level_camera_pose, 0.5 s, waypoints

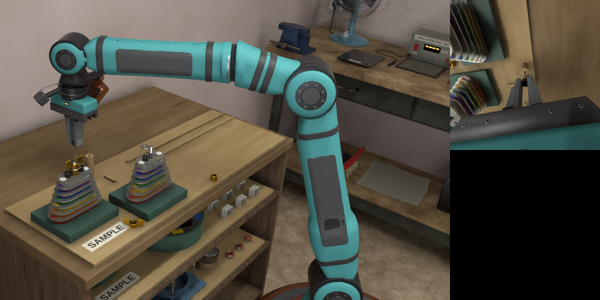R -309 638 1189, 0 100 0, -86 0 50, 12. Camera 772, 5 47 88, 99 -10 0
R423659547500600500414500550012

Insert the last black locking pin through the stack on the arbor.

R423648547500600500414500550000
